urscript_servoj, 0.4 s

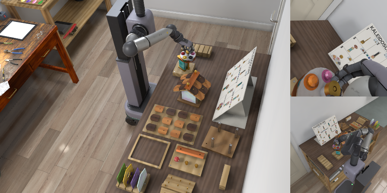R joints 153 60 46 136 -94 -63 66, 410 -121 195, -1 0 -100, 99 13 -1, 20, tips 11 23 104, 20 56 105, 5 55 105, -8 34 48. Torso joints 737. Base. Camera 864 -1493 1527, -33 54 -77, 92 37 -13
servoj([2.6722, 1.0463, 0.8091, 2.3767, -1.6386, -1.0921, 1.1507])
rq_move(193)
set_thumb([0.011, 0.023, 0.104])
set_index([0.020, 0.056, 0.105])
set_middle([0.005, 0.055, 0.105])
set_ring([-0.008, 0.034, 0.048])
set_torso([0.737])
set_base([0.000, 0.000, 0.0000])

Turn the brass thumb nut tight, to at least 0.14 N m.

servoj([2.6328, 0.5913, 0.8468, 2.2257, -1.4374, -1.4725, 2.1546])
rq_move(240)
set_thumb([0.014, 0.036, 0.101])
set_index([0.019, 0.048, 0.103])
set_middle([0.005, 0.050, 0.103])
set_ring([-0.008, 0.035, 0.047])
set_base([0.000, 0.000, 0.0001])
